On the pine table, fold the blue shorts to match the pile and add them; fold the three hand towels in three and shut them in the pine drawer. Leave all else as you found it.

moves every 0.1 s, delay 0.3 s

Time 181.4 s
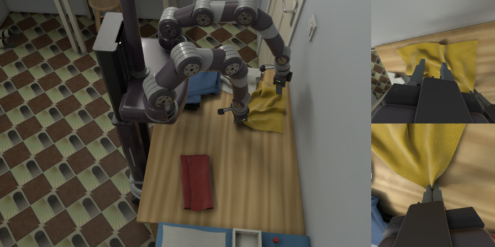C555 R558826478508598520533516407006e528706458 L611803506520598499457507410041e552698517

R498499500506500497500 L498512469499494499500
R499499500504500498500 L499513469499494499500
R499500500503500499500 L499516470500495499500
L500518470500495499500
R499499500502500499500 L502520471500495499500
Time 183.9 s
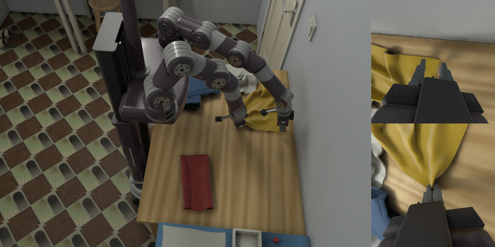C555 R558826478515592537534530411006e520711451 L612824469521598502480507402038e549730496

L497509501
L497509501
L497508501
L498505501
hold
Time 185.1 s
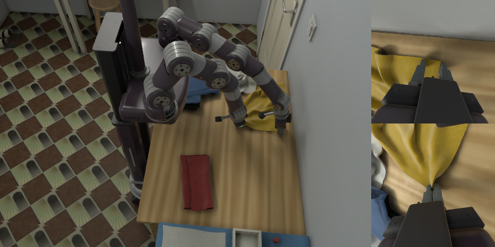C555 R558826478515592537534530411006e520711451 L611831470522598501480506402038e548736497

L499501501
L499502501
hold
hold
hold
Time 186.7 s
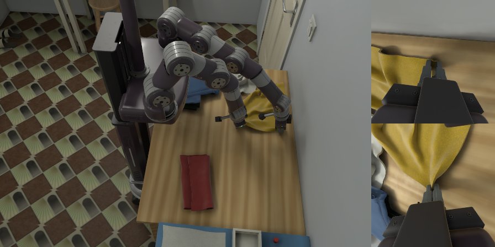C555 R558826478515592537534530411006e520711451 L611831470522597506480511403014e546741496

hold
L498502502
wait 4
L498503502
hold
L498502502
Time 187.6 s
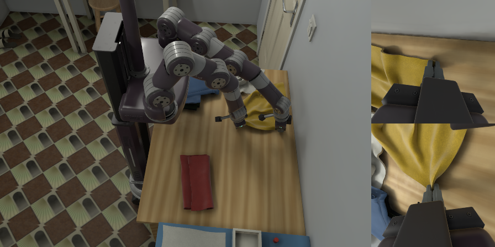C555 R558826478515592537534530411006e520711451 L611831470523597509480514403006e546742495

hold
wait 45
R499497495499499501500 L498498499499498500500
R498494487497498502500 L498493497497495500500
R497489478494498504500 L498485494495493499500
R497485472492497506500 L498477493494490499500
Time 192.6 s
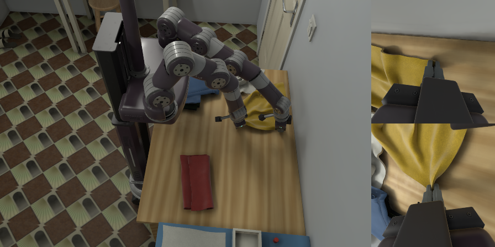C555 R558826477514592537535530411006e521710450 L611831470523597509481513403006e546741495

R496483470492497507500 L497473493493489499500
R496482471491496507500 L497473495493489500500
R498480473491496506500 L497473497493489500500
R498480475491496506500 L498474499493489500500
R499478476492494503500 L498473501494487499500
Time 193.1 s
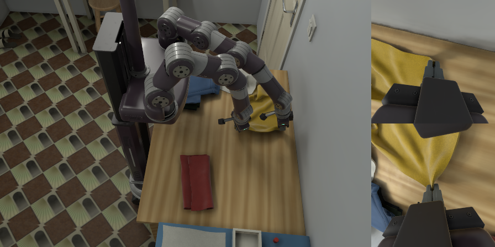C555 R557818463504597526537523410006e528699446 L611821466524597502498502400006e548725494

R500477477493491501500e505476494 L497472503495486498500e500484501
R503474478493490499500 L496471504495485498500
R504473478493490499500 L495471507495485498500
R506471479494490498500 L496471509496485499500
R508471481494490499500 L496472510496485499500
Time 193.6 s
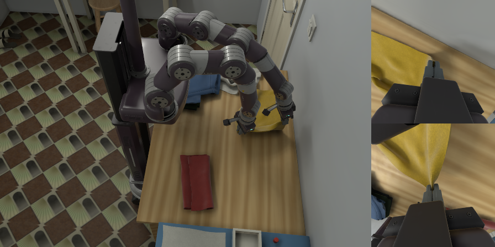C555 R558807450498599513547512413006e531686443 L610807467526596497521491403006e546710496

R509471483494490499500 L496471510496485499500
R510470486494489498500 L496471511496485499500
R510470489495489496500 L496470510495485498500
R511470492495489494500 L495470511495486497500
R512470493496489493500 L494470511494486496500
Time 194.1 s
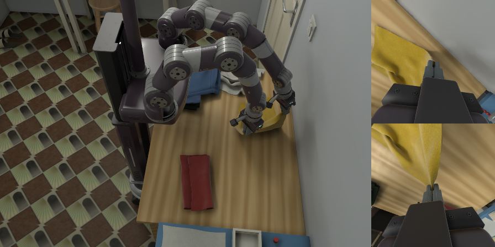C555 R563792440500600503562502422006e526675440 L608792471530595497546483413006e542695500

R513470494497488492500 L494470512494486496500
R515470494497488492500 L495469513494486496500
R516469494497488492500 L495469514494487496500
R517469495497488491500 L495469514494487496500
R516470496497488491500 L495469513494486496500
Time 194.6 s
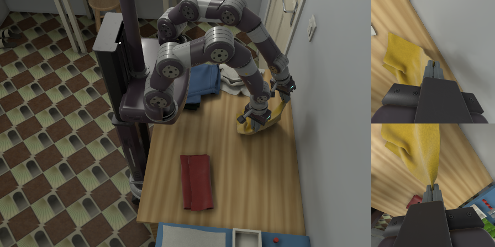C555 R570776436513599498577488437006e518665440 L606777477538592495565470430006e535680505

R517470497497489491500 L496470512494486496500
R517470498497489491500 L497470510494486496500
R518471498496489490500 L498471509494488496500
R518471499495490489500 L499471509493489494500
R518472500494490489500 L498472509493490493500
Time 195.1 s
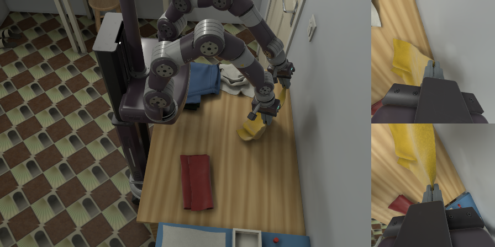C555 R579760434529596497585473455006e510659439 L604761483546589495577457452006e527669511

R518472501494491488500 L498471508493490493500
R518472501494491488500 L499472507493490494500
R519472501494491488500 L500473507493490494500
R520473501493490488500 L500473506493490493500
R519474502493491489500 L499474505493491493500
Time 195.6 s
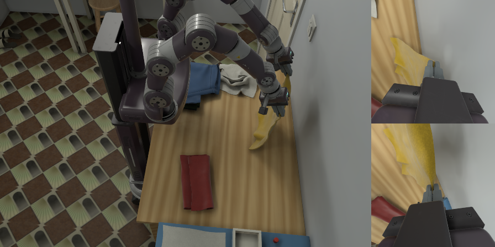C555 R589746434548587494584452474006e504655440 L603746488557582493578443474006e517662516

R515479503495493491500 L499479504494493495500
R510485502497495493500 L499485503496495497500
R505492501 L499492502498497498500
hold
R499499500
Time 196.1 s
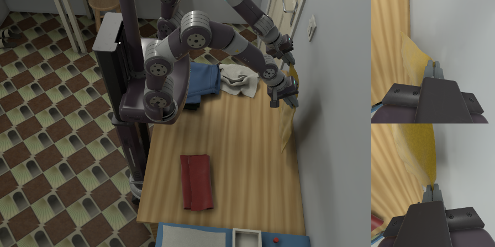C555 R598734435563577494577436492006e502653440 L603735490566575493574434492006e510659520

hold
hold
hold
hold
hold
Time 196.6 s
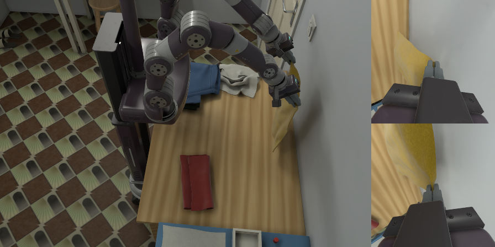C555 R598734435564577494576436492006e502653440 L603734490566574493574433493006e510659520

hold
hold
hold
hold
hold
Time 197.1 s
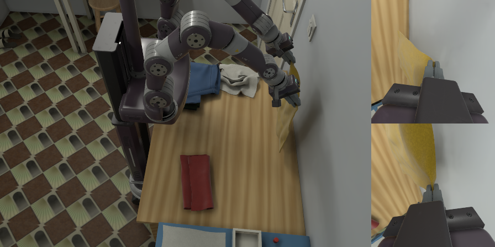C555 R598734435564577494576436492006e502653440 L603734490566574494574433493006e510659520

hold
hold
hold
hold
hold
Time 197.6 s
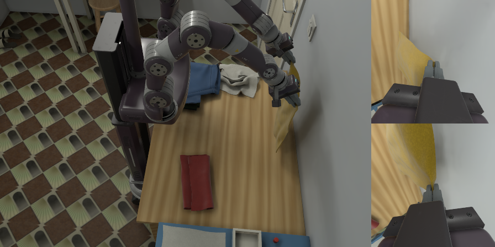C555 R598734435564577494576436492006e502653440 L603734490566574494574433493006e510659520

hold
hold
hold
hold
hold
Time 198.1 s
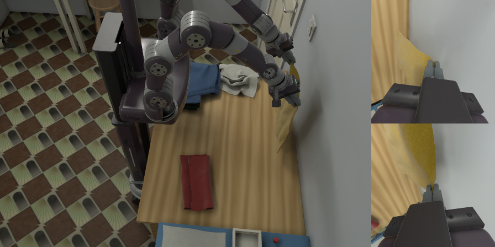C555 R598734435564577494576436492006e502653440 L603734490566574494574433493006e510659520

hold
hold
hold
hold
hold
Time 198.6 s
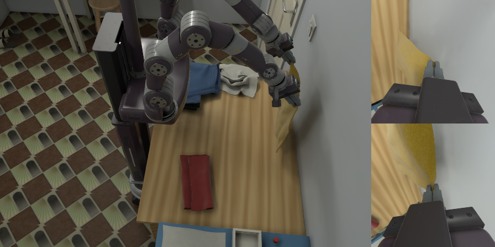C555 R598734435564577494576436492006e502653440 L603734490566574494574433493006e510659520

hold
hold
hold
hold
hold
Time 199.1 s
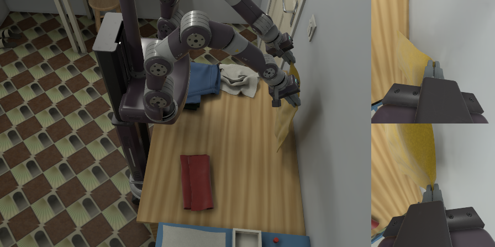C555 R598734435564577494576436492006e502653440 L603734490566574494574433493006e510659520

hold
hold
hold
hold
hold
